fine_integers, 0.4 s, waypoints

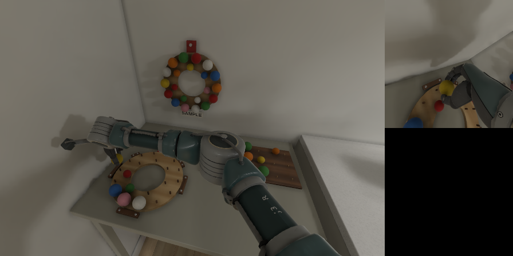R 629 223 88, 0 0 -100, 97 26 0, 36, tips 15 21 124, 24 72 125, 6 72 125, -10 43 56, -22 42 51. Base. Head -7 36. Camera 142 -11 558, 81 -11 -58, -13 -99 0
62885,22254,8773,-19109,-24889,47,3554,1522,2136,12384,2387,7225,12527,595,7155,12471,-1049,4260,5577,-2193,4176,5117,0,0,0,-1296,6198

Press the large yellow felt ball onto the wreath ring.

63034,22832,8215,-19243,-24865,-9,2068,1681,3734,12007,2271,6252,12329,588,6474,12281,-1023,4247,5556,-2134,4135,5170,-7,4,-1,-1294,6199
